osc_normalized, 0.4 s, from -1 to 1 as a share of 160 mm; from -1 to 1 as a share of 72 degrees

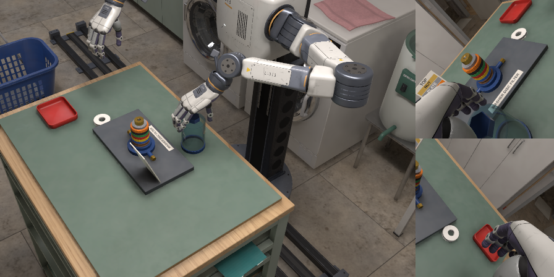R 545 -125 1118, 0 0 -100, 94 34 0, 67, tips 15 6 124, 21 88 125, 4 88 125, -12 89 122, -28 91 109. L 462 225 1027, 0 1 -100, -94 34 0, 84, tips 15 3 124, 21 -96 126, 4 -96 125, -13 -97 121, -28 -98 106. Base. Camera 1100 1122 2024, -44 -57 -70, -81 59 3

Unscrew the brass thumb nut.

[0.000, 0.000, 0.000, 0.000, 0.000, 0.000, -0.41, 0.000, 0.000, 0.000, 0.000, 0.000, 0.000, 0.000, 0.000, 0.000, 0.000, 0.000, 0.000, 0.000, 0.000, 0.000, -0.002, -0.004, 0.282, 0.000, 0.000, 0.000, -0.76, 0.000, 0.000, 0.000, 0.000, 0.000, 0.000, 0.000, 0.000, 0.000, 0.000, 0.000, 0.000, 0.000, 0.000, 0.000, 0.000, 0.000, 0.000]
